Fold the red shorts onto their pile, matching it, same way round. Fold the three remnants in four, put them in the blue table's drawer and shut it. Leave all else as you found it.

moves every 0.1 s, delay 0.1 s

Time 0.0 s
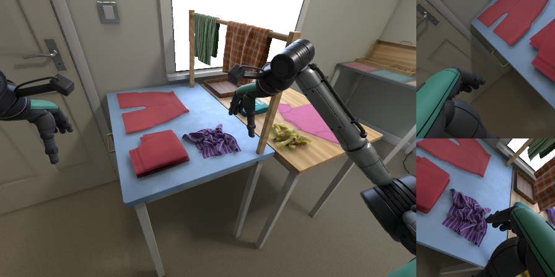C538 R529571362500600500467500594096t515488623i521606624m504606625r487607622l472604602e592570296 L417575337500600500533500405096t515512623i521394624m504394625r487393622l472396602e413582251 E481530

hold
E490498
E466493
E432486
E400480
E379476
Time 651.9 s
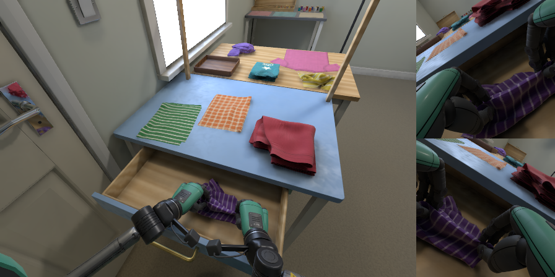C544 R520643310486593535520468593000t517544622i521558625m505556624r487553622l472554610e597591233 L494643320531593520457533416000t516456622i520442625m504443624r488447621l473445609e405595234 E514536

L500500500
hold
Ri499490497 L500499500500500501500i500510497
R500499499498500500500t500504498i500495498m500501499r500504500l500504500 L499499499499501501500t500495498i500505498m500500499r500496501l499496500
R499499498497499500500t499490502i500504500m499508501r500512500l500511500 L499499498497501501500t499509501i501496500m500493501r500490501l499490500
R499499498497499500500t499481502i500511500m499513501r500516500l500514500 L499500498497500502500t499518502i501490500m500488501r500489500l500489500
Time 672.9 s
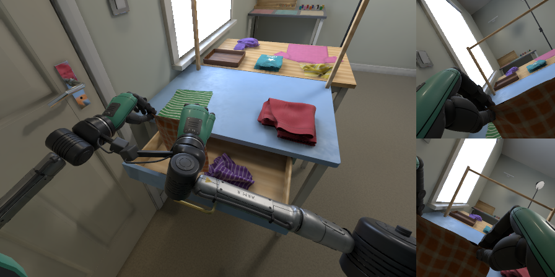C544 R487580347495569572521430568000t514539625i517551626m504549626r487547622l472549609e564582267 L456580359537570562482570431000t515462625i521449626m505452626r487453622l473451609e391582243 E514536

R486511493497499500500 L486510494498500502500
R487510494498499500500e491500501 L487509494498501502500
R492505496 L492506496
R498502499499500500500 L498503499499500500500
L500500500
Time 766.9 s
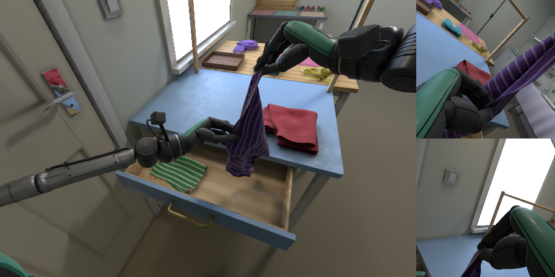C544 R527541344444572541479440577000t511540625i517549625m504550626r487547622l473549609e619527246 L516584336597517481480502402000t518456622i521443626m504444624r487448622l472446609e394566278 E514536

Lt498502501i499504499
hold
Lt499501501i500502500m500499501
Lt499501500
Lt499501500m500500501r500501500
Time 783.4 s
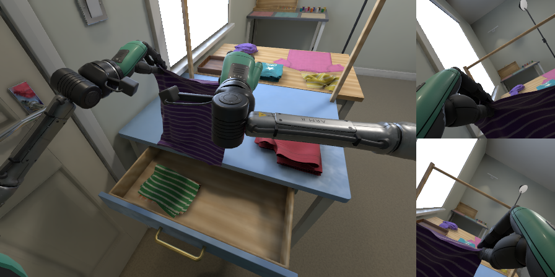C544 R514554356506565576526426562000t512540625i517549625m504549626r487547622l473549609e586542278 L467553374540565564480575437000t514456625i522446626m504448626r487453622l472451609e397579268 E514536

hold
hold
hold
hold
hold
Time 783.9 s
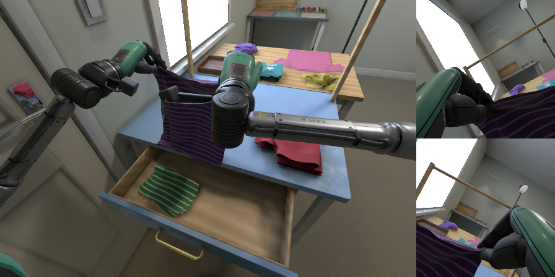C544 R514554356506565576526426562000t512540625i517549625m504549626r487547622l473549609e586542278 L467553374540565564480575437000t514456625i522446626m504448626r487453622l472451609e397579268 E514536

hold
hold
hold
R503503508499500500500 L503504508499500500500
R507506517498500500500 L507508517498500501500
R509508522497500501500 L509510522498500502500
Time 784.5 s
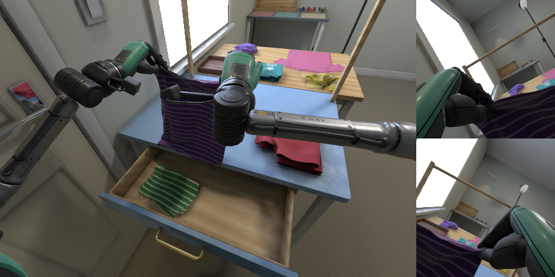C544 R515555358507566575525426563000t512540625i517549625m504549626r487547622l473549609e586542278 L468555376540566564479574436000t514456625i522446626m504448626r487453622l472451609e397579269 E514536

R509508521497500501500 L508510521498500501500
R508508520498499500500e500499500 L508509520498500501500
R507507520498499500500e500499500 L508509520498501501500
R508507520498500501500e498500501 L508509520497501501500
R508508520497500501500 L508510520497500501500
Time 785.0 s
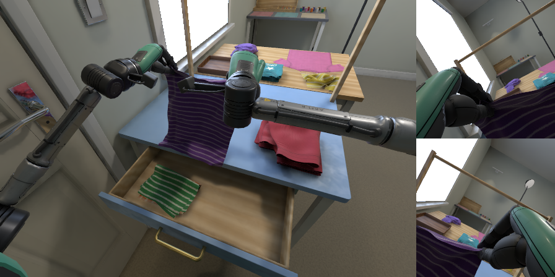C544 R519559370505570572526430567000t512540625i517549625m504549626r487547622l473549609e586543278 L473561388539570560477570433000t514456625i522446626m504448626r487453622l472451609e403578278 E514536

R508507520 L507509520498500501500
R508507520498499501500 L508509520498500501500
R507509518497499501500 L507510518498500501500
R507510517496499501500 L507511517497500501500
R507511517496500501500e495499502 L506511517497500502500
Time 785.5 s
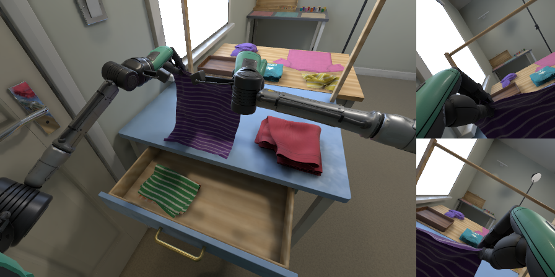C544 R523565380504574568526434571000t512540625i517549625m504549626r487547622l473549609e584544278 L477567398537574556475566429000t514456625i522446626m504448626r487453622l472451609e410577286 E514536

R507511517497500501500 L506511517497500502500
R506511516497499501500 L506511516497500501500
R506511516497499500500 L507511516497501501500
R507511517497500500500 L507511517497501502500
R506511517496500501500 L506511517497500502500
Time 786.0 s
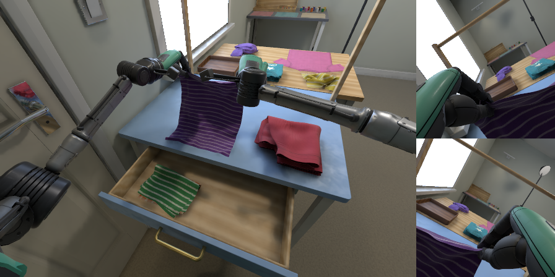C544 R527571390502578563526439575000t512540625i517549625m504549626r487547622l473549609e580545280 L481573407536578551472561426000t514456625i522446626m504448626r487453622l472451609e417574293 E514536

R507511516496499501500 L506511516497500502500
R506511516497499501500 L507511516496500502500
R507511517497500501500 L506511517497500501500
R506511517497500501500e486498504 L506511517497500501500
R507510517497499501500e485497504 L506511517497500502500
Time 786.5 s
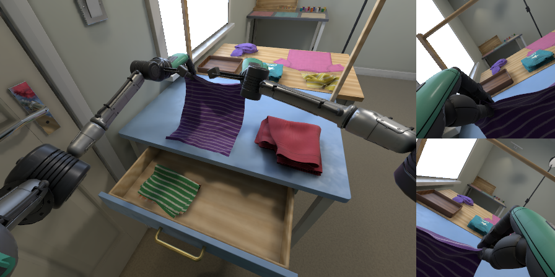C544 R530578399500582557527445579000t512540625i517549625m504549626r487547622l473549609e574546282 L484580417533582546470555422000t514456625i522446626m504448626r487453622l472451609e426570300 E514536

R506509515497499501500 L507511515497501502500
R504506508 L504506509
R501502502
L499499500500499500500
hold
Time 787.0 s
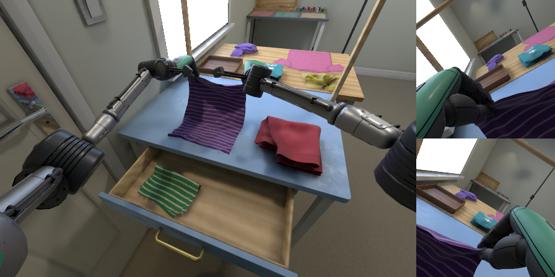C544 R532582404499584554526448581000t512540625i517549625m504549626r487547622l473549609e568546283 L486584422532585543469552421000t514456625i522446626m504448626r487453622l472451609e434565304 E514536

hold
hold
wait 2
R498503495 L498502495
R496507490499500500500 L496506491
R494509487 L495508489
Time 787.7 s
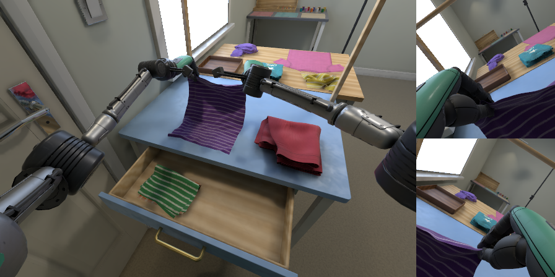C544 R532582403499584554526448581000t512540625i517549625m504549626r487547622l473549609e569547283 L486584421532585543469552420000t514456625i522446626m504448626r487453622l472451609e433566303 E514536

R493508487 L495508489
R495508487 L494508489
R495508488 L495508489
R494510487 L495509489
R494513486 L495511488
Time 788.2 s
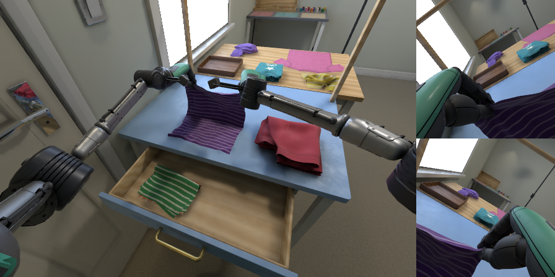C544 R529587396499584554526448582000t512540625i517549625m504549626r487547622l473549609e573550281 L483589415532585543469552420000t514456625i522446626m504448626r487453622l472451609e427571299 E514536

R493513487 L495513488
R494513487e504504498 L494513488
R494513486 L494512488
R494512486 L494512488
R494513486 L495512488
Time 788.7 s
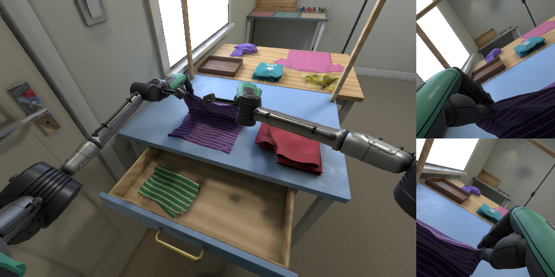C544 R526594389499584554526449582000t512540625i517549625m504549626r487547622l473549609e576553280 L480596409532585543469552420000t514456625i522446626m504448626r487453622l472451609e421576293 E514536

R494513487 L495512488
R494513487 L494512488
R493512487 L495512488
R494512488499500500500 L495511489499500501500
R495512489498500500500 L495511490498501501500
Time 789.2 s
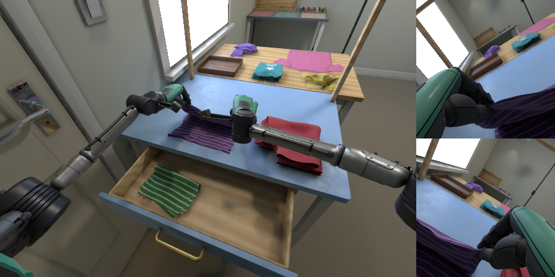C544 R522601382499584554526449582000t512540625i517549625m504549626r487547622l473549609e578558278 L477602402532585542469552420000t514456625i522446626m504448626r487453622l472451609e416580287 E514536

R495512489497500501500e501502499 L496510491498501501500
R495512489497499501500 L496511491498500502500
R495511490498499500500 L495510490497500502500
R495511489497500500500 L495510490
R495511489497500501500 L496511490498501501500
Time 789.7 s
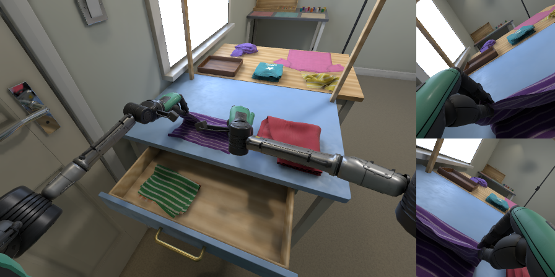C544 R519608376498587550526452584000t512540625i517549625m504549626r487547622l473549609e578560277 L474608397530587539467548418000t514456625i522446626m504448626r487453622l472451609e413581284 E514536

R495511490497500501500 L496510491497501501500
R496512490 L495510491497500501500
R495511490497499500500 L496510491498500501500
R495509490496499501500 L496509491497501502500
R496508491496499501500 L496508492496501502500
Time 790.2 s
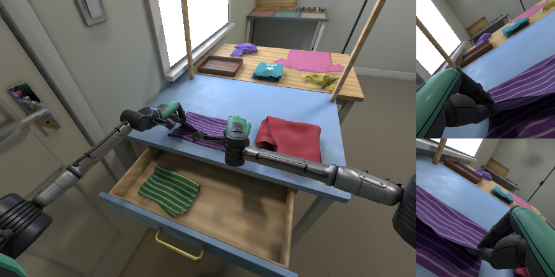C544 R516614370497589545526457586000t512540625i517549625m504549626r487547622l473549609e578563275 L472614392529589535466544417000t514456625i522446626m504448626r487453622l472451609e410582280 E514536

R497508492496499501500e500499501 L497507493496500502500
R497508493496499501500 L497507493496500502500
R498504496497500501500 L498504496
R499501498
hold
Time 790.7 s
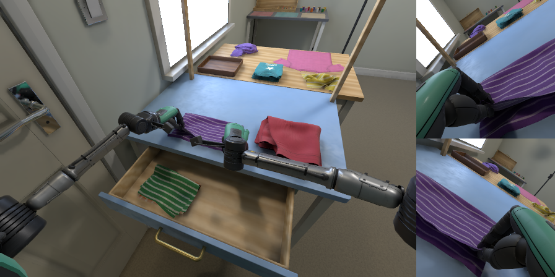C544 R515618366494592539526463589000t512540625i517549625m504549626r487547622l473549609e578563275 L470618388526592529464537414000t514455625i522446626m504448626r487453622l472451609e408582279 E514536

hold
hold
R499500499496499501500 L499500498496501502500
R498501497492498502500 L498501496492501504500
R498501496490498502500 L498501496490501504500
R498501497490499502500 L498501496491501504500
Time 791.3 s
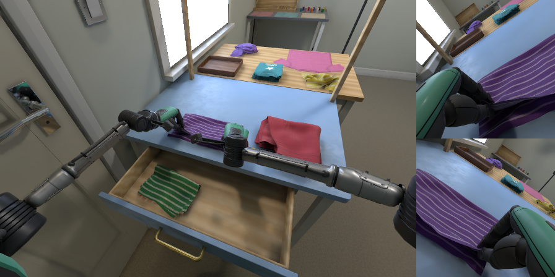C544 R514619365492594534525469592000t512540625i517549625m504549626r487547622l473549609e578563275 L470619387524594523462531413000t514455625i522446626m504448626r487453622l472451609e408580281 E514536

R499500498494499501500 L499500497494501503500
R500500499
hold
hold
hold
R500499500498500500500t505520492i502488495m500495496r500502500l499501500 L500499500499500501500t503480492i498513495m500506496r500498500l500498500
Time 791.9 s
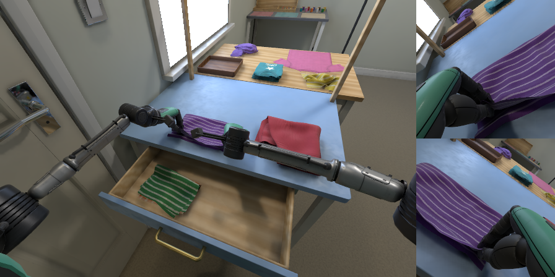C544 R513619364490596525524478595000t512540625i517550625m504549626r487547622l473549609e578562276 L469619385520597514460521411000t514455625i522445626m504448627r487453622l472451609e409579283 E514536

R500499500496500501500t504507496i503499499m500504498r500508500l498508501 L500499500497501501500t501494497i499503498m500498498r500492500l499493501
R500499500496500501500t503492499i503514501m500513499r499515500l499514501 L500499500497501501500t501511499i499492499m500489499r500480502l499481501
R500499499496499501500t503486500i502516500m501515500r500516500l500519500 L500500499497500502500t501517499i500486500m501487499r500486500l500484500
R500499499496499501500t503484500i501517499m500514500r501511500l501512500 L500499499496500502500t501520499i500488499m501487500r501492499l501488499
R500499500497499501500t501490500i501508499m500507500r501507500l501507499 L500499499496501502500t500512500i500493500m500494500r500495499l501495499
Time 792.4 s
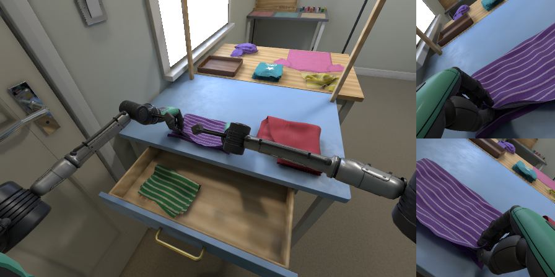C544 R513619363489598519524484596009t514536624i520559626m504560625r487560622l471562610e578561276 L469619385518598510459517410008t515462624i521439626m504439625r487438623l471436610e410578285 E514536

R499500500497500501500t500497500i500502500 L500499500497501502500t500504500i500500499
R499500499496500500500 L500499499497500502500i500501500m500501500
R499499497497499500500 L499499496497500501500m500501500
R498498494 L497499493
R498499493499500500500t500501500 L496499492499500500500
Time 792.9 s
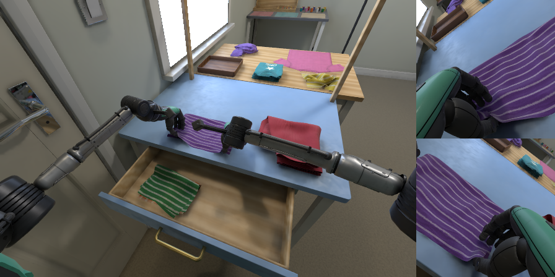C544 R513619363488598513523490597025t515527624i521566625m504567625r488567622l472569609e577560277 L469619384515599503458509410025t515473624i521433625m504433625r487433622l472431609e411577286 E514536

R497499492e502497501 L497499491
R497499493499500501500 L497499491499500501500
R498499493 L497499492e492496497
R498500493499500500500 L497499492499501500500
R497500493498500500500 L497499491499500500500
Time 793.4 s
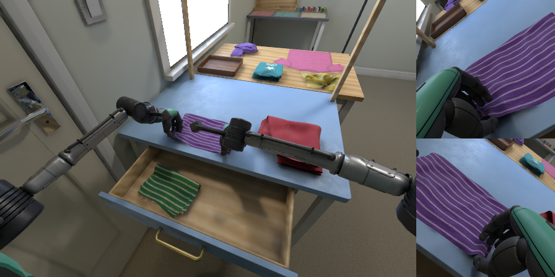C544 R512618359487598511523492597024t515527624i521566625m504567625r488567622l472569609e579560277 L467619379514599502458508410024t515473624i521433625m504434625r487433622l472431609e407576284 E514536

R497499493 L497500491498500501500
R498499493 L496499492
R498499493499500500500 L496499492
R497498493 L497497491
R497488493500500500500 L497488492
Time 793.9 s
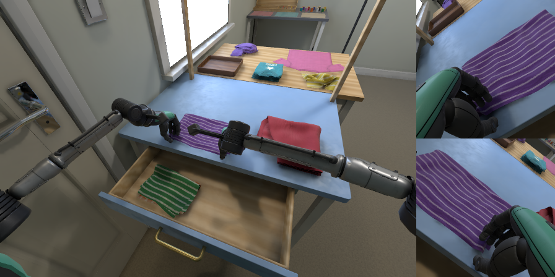C544 R510618355487599509523494597024t515527624i521566625m504567625r488567622l472569609e580560276 L465618375513599500457506410024t515473624i521433625m504434625r487433622l472431609e403575281 E514536

R497477493502500500500 L498478493502500499500
R498472493503500499500 L498473493503500499500
R498474493503500499500e505489502 L498474493502500499500
R498484496e503491502 L498483495501500499500
hold
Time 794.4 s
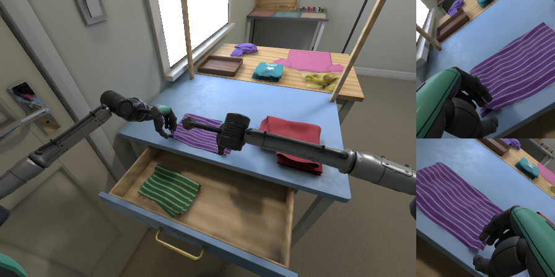C544 R509608351488598512523491597024t515527624i521566625m504567625r488567622l472569609e582556276 L464608371515599503458509410024t515473624i521433625m504434625r487433622l472431609e398571279 E514536

hold
hold
R505498492503500500500t500496500i500503500m500503500r500504500l500504500 L507500504500504501500t500503500i500497500m500496500r500496500l500496500
R509496485505500500500t500491500i500509500m500509500r500509500l500509500 L512500507500508502500t500509500i500491500m500491500r500491500l500490500
R511497483505501500500t500487500i500513500m500512500r500512500l501510500 L514500508500509502500t500514500i500486500m500486500r500486500l500486500
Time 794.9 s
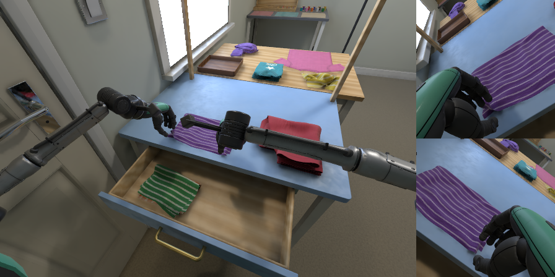C544 R509606350488598514523489597025t515527624i521567625m504567625r488567622l472569609e584556276 L464606371515599503456509411025t515473624i521433625m504433625r487432622l472431609e398571279 E514536

R511497484505501500500l501508500 L514501508500509502500t500517500i500483500m500483500r500484500l500483499
R510497483505500500500r500505500l500505500 L514501508500509502500t500518500i500482500m500482500r500482500l500485498
R510497483505500500500l500503500 L514500508501509502500t500519500i500482500m500482500r500482499l501487497
R510497483505500500500 L514500508501509502500t500518500i500483500m500482500r500485499l500488496
R510497483505500500500 L514501508500509503500t500514499i500490500m500487500r500487499l500490496
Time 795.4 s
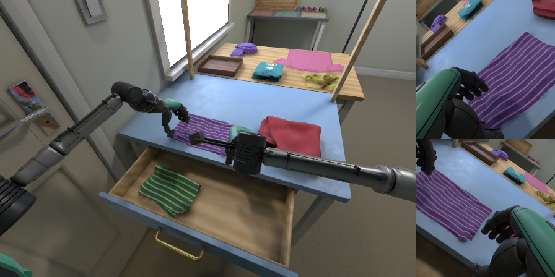C544 R515604341488596524524479595050t515514624i521579625m504579625r487579622l472581609e593557270 L472607376511599501441507420073t515497624i521408626m504409625r487408622l472408608e406572286 E514536

R510497484505500500500e515498489 L514501507500509502500i500494499l499493496
R510497484505500500500 L514501507500509502500i500498499l500496498
R510498485504500499500 L513503507500509502500
R510501487503500499500 L514505506501510502500
R510502488503501499500 L514507506501510502500
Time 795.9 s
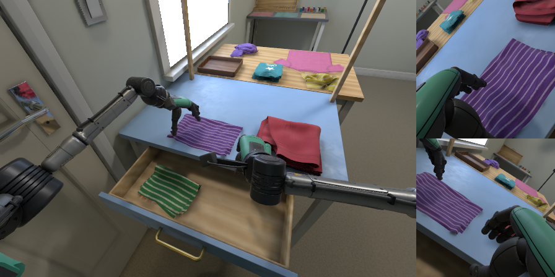C544 R521603333488593533524470592050t515514624i521580625m504579625r487579622l473582609e601557264 L479608380507600499427504432096t515510623i521400626m504396625r487396621l472397603e415572293 E514536

R510501488504501500500 L513507506500509502500
R510501488504501500500 L513506506500509502500
R510501488504501499500 L514506505501509502500
R510501488504501499500 L514506505501509501500
R510501489504501499500e509498491 L513506506501509501500
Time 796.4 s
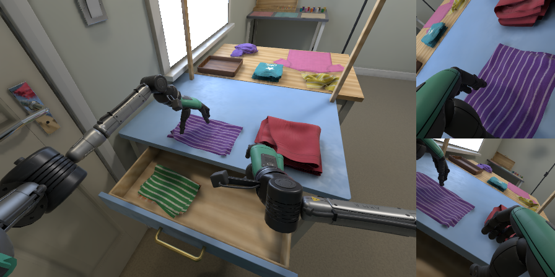C544 R526603327490591540525463590050t515514624i521580625m504579625r487579622l473582609e606559258 L487612383503600499416502446096t515511623i521400626m504396625r487395621l472397603e425570299 E514536

R510502489503500499500 L513507506501509502500
R509501489503500499500 L513507505500509502500
R506501493 L508507503500506501500
L503508501
L500510500
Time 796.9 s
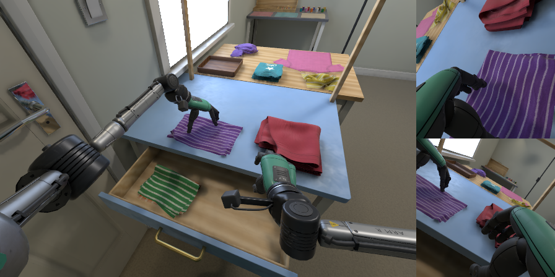C544 R531604322492589546525457587050t515514624i521580625m504579625r487579622l473582609e610559253 L493616386500600499408500460096t515511623i521401626m504396625r487395621l472397603e436568303 E514536

L499510500
R500499499 L499506500
hold
hold
hold
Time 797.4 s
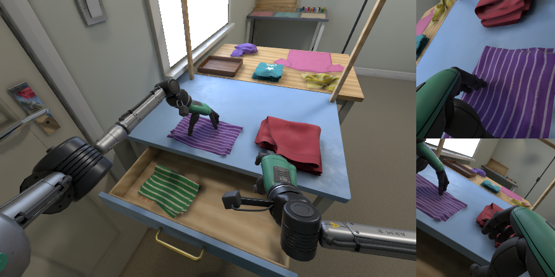C544 R531604321492589546525458587050t515514624i521580625m504579625r487579622l473582609e610559253 L493620386500600500408500460096t515511623i521401626m504396625r487395621l472397603e437569303 E514536

L500502500
L500504500
L500505500
L500504500
hold
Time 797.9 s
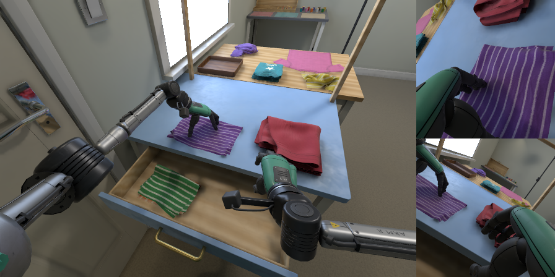C544 R531604321492589546525458587050t515514624i521580625m504579625r487579622l473582609e610559253 L493622386500600500408500460096t515511623i521401626m504396625r487395621l472397603e437569303 E514536

L500501499
Li500495498
hold
Li500494498
Li500493498
hold
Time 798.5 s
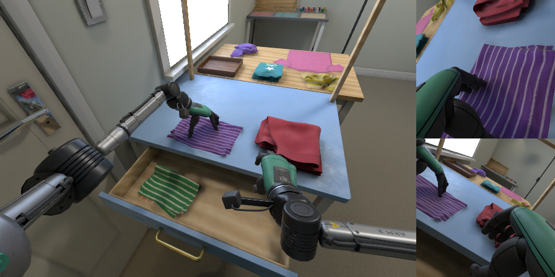C544 R531604321492589546525458587050t515514624i521580625m504579625r487579622l473582609e610559253 L493622386500600500408500460096t515511623i521399626m504396625r487395621l472397603e437569303 E514536

L500501500500500499500i500498499
L500502500501499499500
L500501500501494499500
L501501500500489500500
L501501500500487500500
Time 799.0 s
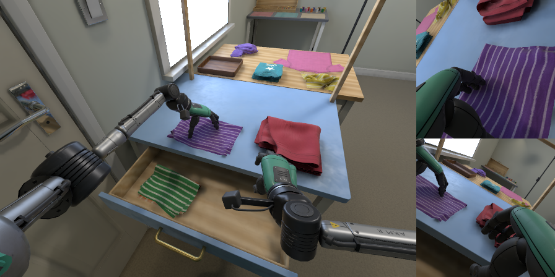C544 R531604321491589546525458587050t515514624i521580625m504579625r487579622l473582609e610559253 L493622386502600501411502454096t514511623i521396624m504396625r487395621l472397603e436571302 E514536

L502501499500487500500t501499501
L501501500500487500500t502499501
L501501500500486500500t502498501
L502501500500486500500
L502501500500487499500
